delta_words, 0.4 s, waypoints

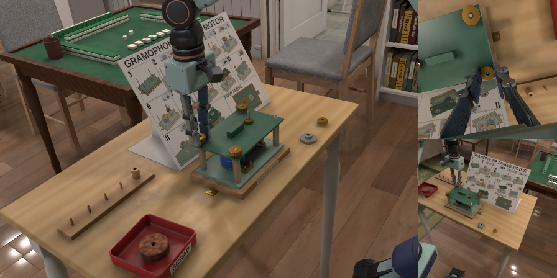R -68 486 807, 0 100 1, -60 1 -80, 25. Camera 611, -5 53 85, 100 10 0

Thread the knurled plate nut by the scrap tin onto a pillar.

R cw 44 close 9
